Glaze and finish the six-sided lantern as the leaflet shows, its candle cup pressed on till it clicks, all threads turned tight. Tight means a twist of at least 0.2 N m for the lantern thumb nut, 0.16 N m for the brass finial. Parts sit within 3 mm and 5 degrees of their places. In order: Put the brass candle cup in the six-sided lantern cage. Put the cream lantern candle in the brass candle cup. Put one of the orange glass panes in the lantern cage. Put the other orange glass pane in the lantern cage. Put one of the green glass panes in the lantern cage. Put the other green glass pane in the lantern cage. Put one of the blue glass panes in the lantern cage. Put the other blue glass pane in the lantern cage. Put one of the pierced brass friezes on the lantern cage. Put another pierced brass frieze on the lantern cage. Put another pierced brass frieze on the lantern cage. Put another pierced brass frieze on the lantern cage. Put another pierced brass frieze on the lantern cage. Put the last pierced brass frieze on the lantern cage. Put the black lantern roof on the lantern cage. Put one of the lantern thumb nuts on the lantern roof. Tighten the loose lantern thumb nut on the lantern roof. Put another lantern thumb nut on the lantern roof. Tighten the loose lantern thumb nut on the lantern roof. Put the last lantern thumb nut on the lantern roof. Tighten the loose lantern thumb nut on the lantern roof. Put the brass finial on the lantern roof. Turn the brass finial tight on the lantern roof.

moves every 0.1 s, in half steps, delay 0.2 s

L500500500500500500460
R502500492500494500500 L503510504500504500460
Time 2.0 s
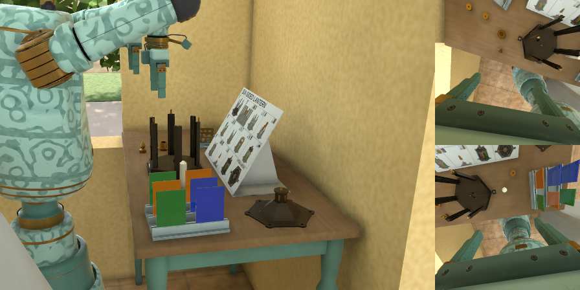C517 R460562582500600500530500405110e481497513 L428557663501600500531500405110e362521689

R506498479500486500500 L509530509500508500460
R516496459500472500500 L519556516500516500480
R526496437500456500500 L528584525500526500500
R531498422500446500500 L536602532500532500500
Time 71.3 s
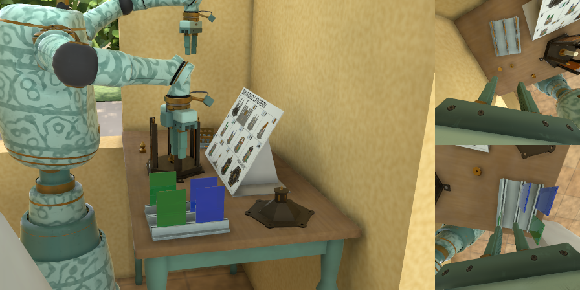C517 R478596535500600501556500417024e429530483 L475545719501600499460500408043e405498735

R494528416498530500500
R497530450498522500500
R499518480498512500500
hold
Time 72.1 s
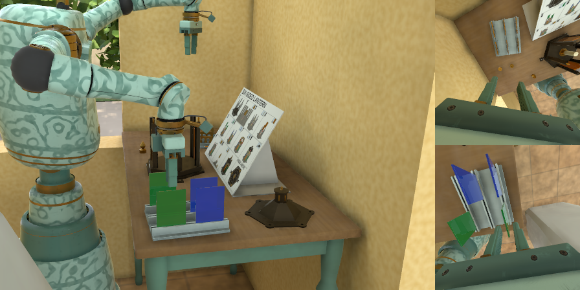C517 R476604509500600500526500403024e413531478 L475545719501600499460500408043e405498735

R498542506
R500542502
R500530500
R498516500
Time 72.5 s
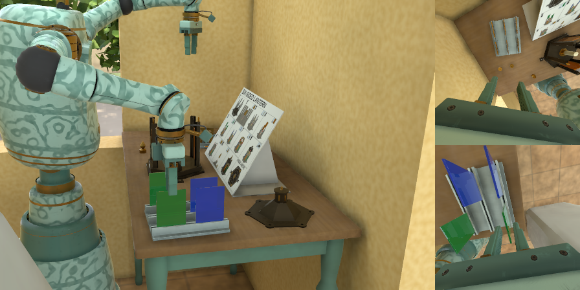C517 R476611510500600499526499404024e415531479 L475545719501600499460500408043e405498735

hold
R500500500
hold
R500500500500500500476
hold
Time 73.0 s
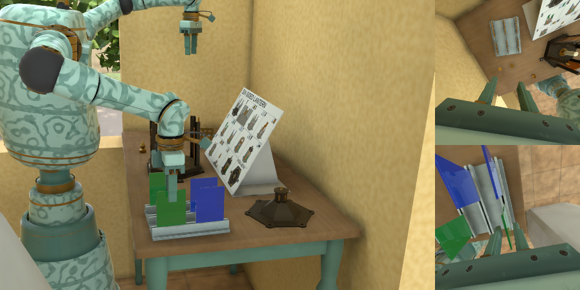C517 R476614510500600499526499404024e417532479 L475545719501600499460500408043e405498735

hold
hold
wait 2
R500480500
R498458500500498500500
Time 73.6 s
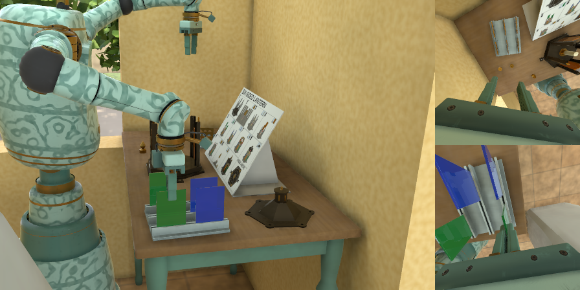C517 R476614510500600499526499404003e417532479 L475545719501600499460500408043e405498735

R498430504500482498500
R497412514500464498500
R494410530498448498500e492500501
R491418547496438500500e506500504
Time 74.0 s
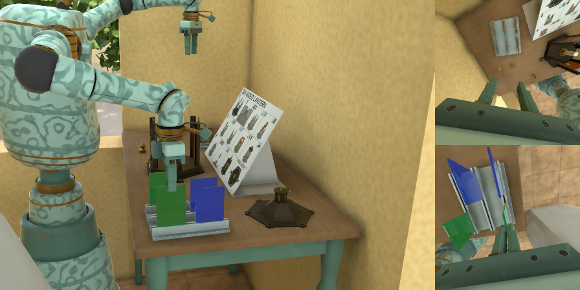C517 R476606510501600500531499405005e414531478 L475545719501600499460500408043e405498735

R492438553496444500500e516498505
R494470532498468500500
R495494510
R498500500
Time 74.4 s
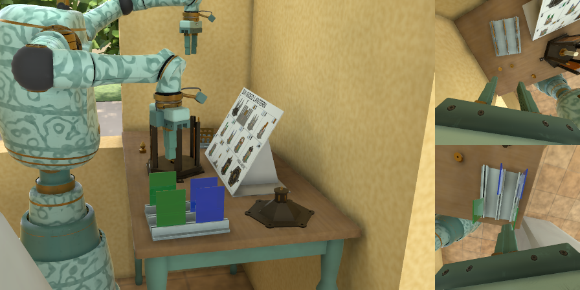C517 R475589519503600499565497424000e414531479 L475545719501600499460500408043e405498735

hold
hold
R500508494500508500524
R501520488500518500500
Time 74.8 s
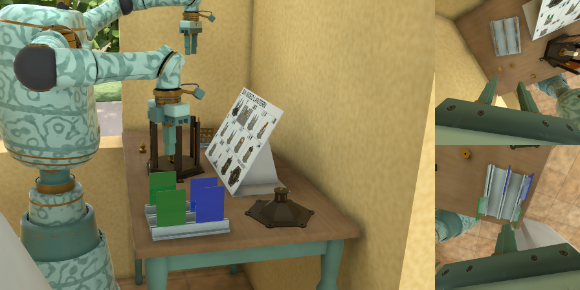C517 R474588520502600499568497427000e415531479 L475545719501600499460500408043e405498735

R503534478502532502500
R504546470502542502500
R506552466502548502500
R506548468502546500500
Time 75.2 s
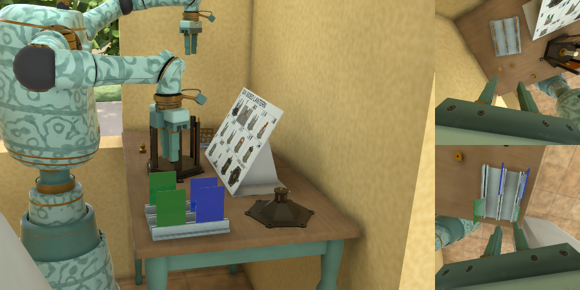C517 R475592518502600499559498419024e414531479 L475545719501600499460500408043e405498735

R502536476500534500500
R501524484500522500500
R499510492500512500500
R500502498500504500500
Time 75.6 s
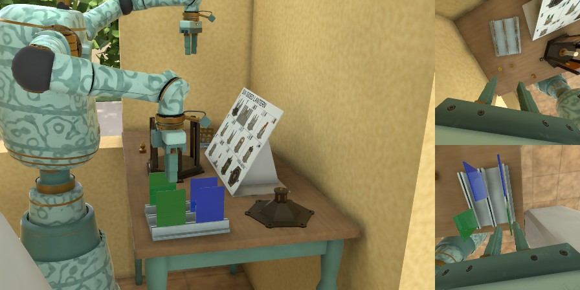C517 R476602511500600499531499405024e414531478 L475545719501600499460500408043e405498735

hold
hold
R500516500500498500500
R500532502
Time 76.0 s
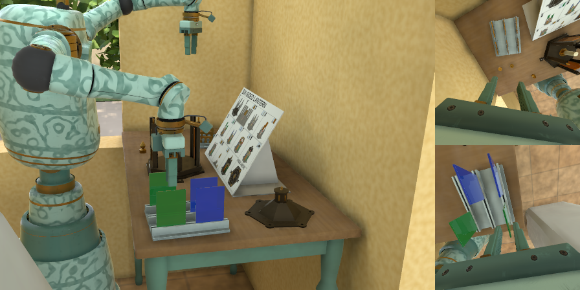C517 R476604510500600499526499403024e414531478 L475545719501600499460500408043e405498735

R500540502
R500540500
R500530500
R500516500
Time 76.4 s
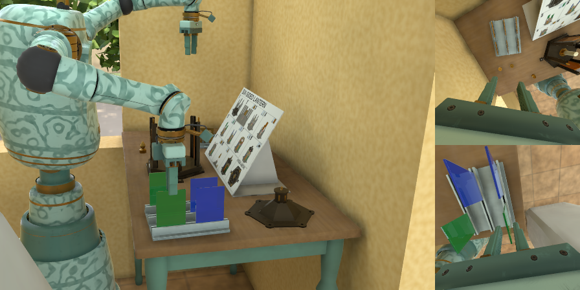C517 R476611510500600499526499404024e416531479 L475545719501600499460500408043e405498735

hold
R498500500
hold
R500498500500500500476
hold
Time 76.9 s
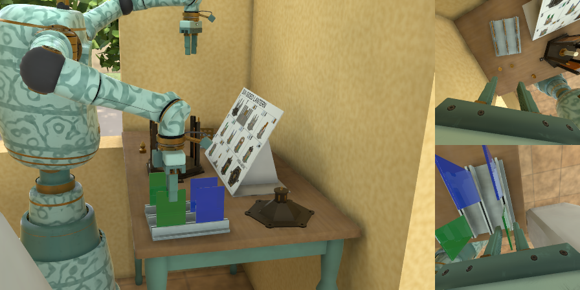C517 R476614510500600499527499404024e417532479 L475545719501600499460500408043e405498735

hold
R498500500
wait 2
R498478500
R498454500500496500500
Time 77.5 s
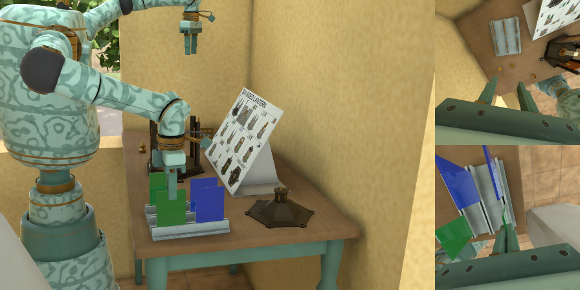C517 R476614510500600499527499404003e417532479 L475545719501600499460500408043e405498735

R499424508500476498500
R497406518500454498500
R493402539498438498500
R490414559498432498500
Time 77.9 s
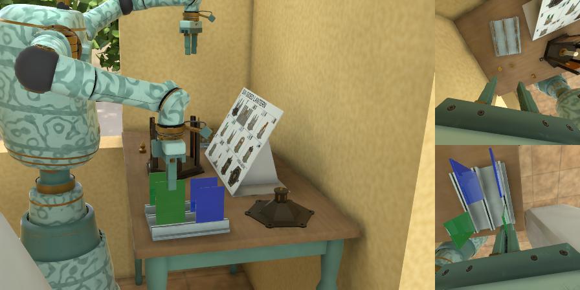C517 R476605511501600499533499406003e414531479 L475545719501600499460500408043e405498735

R487428577498430498500
R484440591496428500500
R481448606496428500500
R480456616498428498500
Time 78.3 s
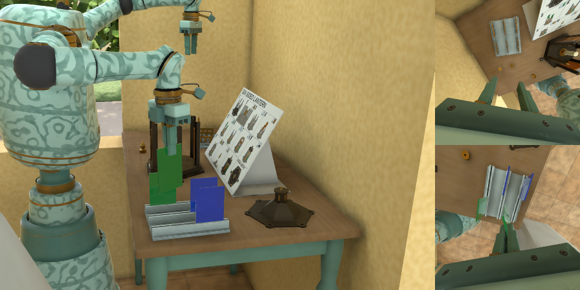C517 R474587522503600499572497431003e415530479 L475545719501600499460500408043e405498735

R478460622498428498500e593476540
R478462624496428500500e602464553
R478462624496428500500
R478464624496428500500
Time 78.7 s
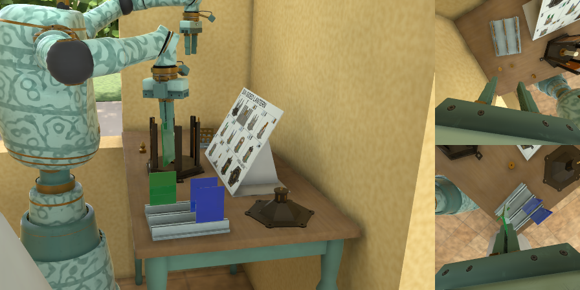C517 R471577546505600498597495477003e432527485 L475545719501600499460500408043e405498735

R478462624496428498500
R478462626496428498500
R478464624496430500500
R478466624496428500500
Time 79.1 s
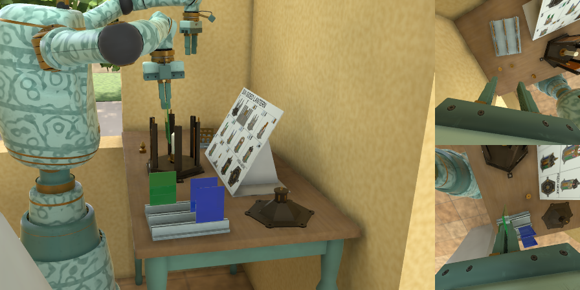C517 R467569572506600497596495529003e454519502 L475545719501600499460500408043e405498735

R478470620496428498500
R480480614494428498500
R483496597494430500500
R485514577496436500500
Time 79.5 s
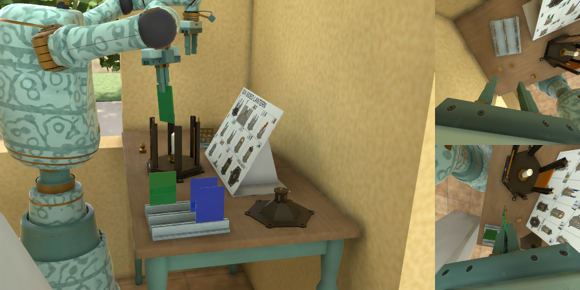C517 R463562597508600496569497573003e468512528 L476545719501600499460500408043e405498735

R491530547498458500500
R497536518500480500500
R498524504
hold
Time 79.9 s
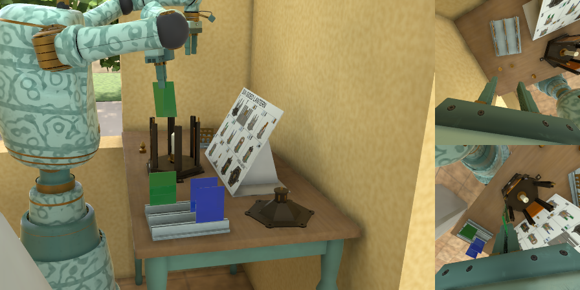C517 R460564613510599496532501595003e473515546 L475545720501600499460500408043e405498735

hold
hold
R498502500
R496506500
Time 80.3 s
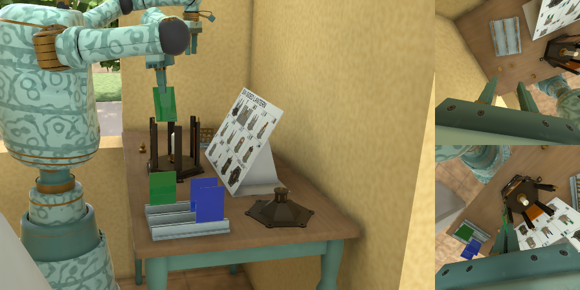C517 R460567614510599497530500595003e474518547 L475545719501600499460500408043e405498735

R494508502
R496508502
R498508502
R496508500
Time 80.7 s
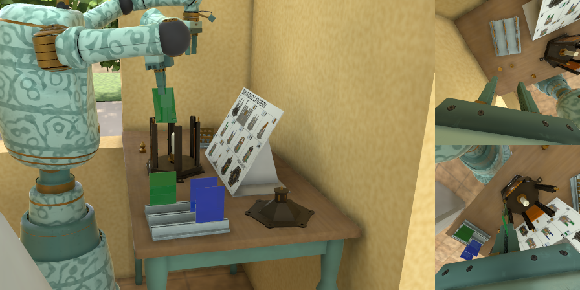C517 R459569614510599497530500595003e474519547 L475545719501600499460500408043e405498735

R492506501
R496506500500500502500
R500506500502500506500
R504506500503500508500
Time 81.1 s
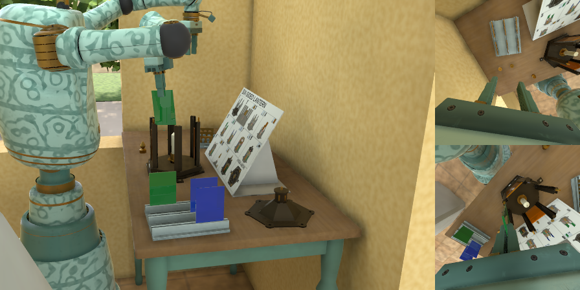C517 R459571615510599497530500595003e474520548 L475545719501600499460500408043e405498735

R504506498503500510500
R504506498503500508500
hold
R498498500502500502500
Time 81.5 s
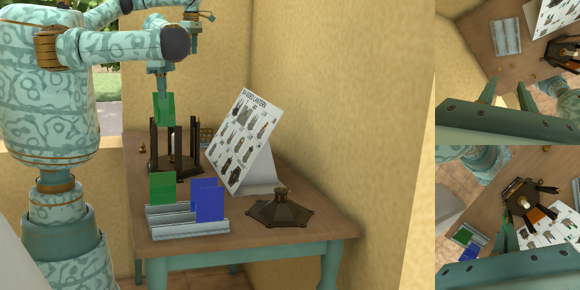C517 R460572614506600497530501595003e474523546 L476545719501600499460500408043e405498735

R498498500
hold
R498502500
R502510500500500504500
